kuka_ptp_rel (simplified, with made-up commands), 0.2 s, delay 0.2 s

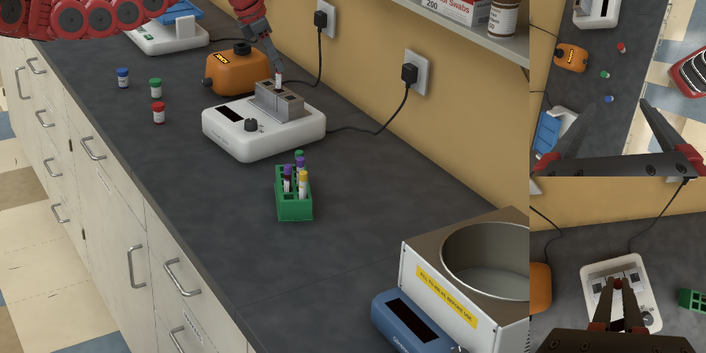R joints 11 22 21 12 10 -31 -163, 600 -628 177, 20 -37 -91, -88 -48 0, 13. L joints 25 22 -33 15 -8 -40 93, 636 -100 270, 12 -41 -91, -87 40 -29, 80. Torso joints 834. Camera -1100 -1074 929, 83 23 -51, 27 -96 -1

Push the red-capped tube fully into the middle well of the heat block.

R: PTP_REL {A1 0.09, A2 -0.12, A3 -0.11, A4 -0.12, A5 0.05, A6 0.27, A7 0.10}
R: GRIP(4.3)
